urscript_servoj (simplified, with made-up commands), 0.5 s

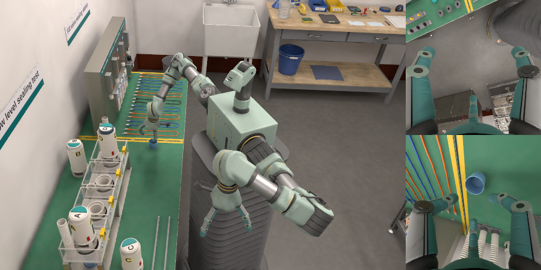R joints 54 95 -101 117 65 -67 25, 231 -582 114, 4 -32 -95, 81 57 -16, 64, tips 0 -40 147, 34 20 146, -35 20 146. L joints 151 75 -114 118 -121 150 -121, 303 399 527, 0 0 -100, -26 -97 0, 142, tips 0 82 147, 71 -41 147, -71 -41 147. Torso joints 491. Base. Camera 703 1007 1447, -35 -69 -63, -91 42 5
right: servoj([0.9389, 1.6579, -1.7550, 2.0430, 1.1408, -1.1776, 0.4383])
right: rq_move(140)
right: set_thumb([0.000, -0.040, 0.147])
right: set_index([0.034, 0.020, 0.146])
right: set_middle([-0.035, 0.020, 0.146])
left: servoj([2.6345, 1.3056, -1.9842, 2.0578, -2.1121, 2.6192, -2.1045])
left: rq_move(0)
left: set_thumb([0.000, 0.082, 0.147])
left: set_index([0.071, -0.041, 0.147])
left: set_middle([-0.071, -0.041, 0.147])
set_torso([0.491])
set_base([0.000, 0.000, 0.0000])

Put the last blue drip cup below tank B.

right: servoj([0.8903, 1.6336, -1.8073, 2.0016, 1.0363, -1.1080, 0.5113])
right: set_index([0.035, 0.020, 0.146])
set_base([0.000, 0.000, 0.0002])
